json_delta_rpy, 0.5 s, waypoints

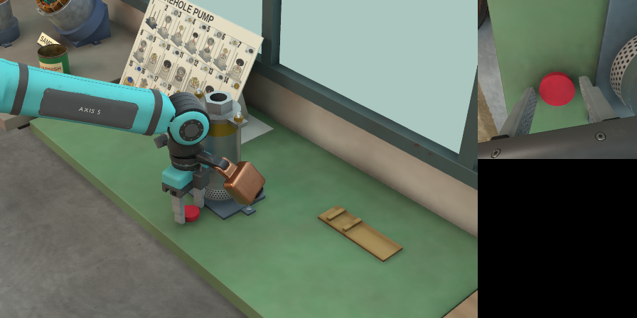R 724 -211 821, 0 0 -100, 95 32 0, 55. Camera 85 -1229 1779, 50 66 -57, 80 -60 0

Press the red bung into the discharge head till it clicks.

{"arm": {"position": {"x": 0.5, "y": 0.0, "z": 24.2}, "rotation": {"roll": -0.3, "pitch": 0.3, "yaw": 0.0}, "grip": 0.27}}
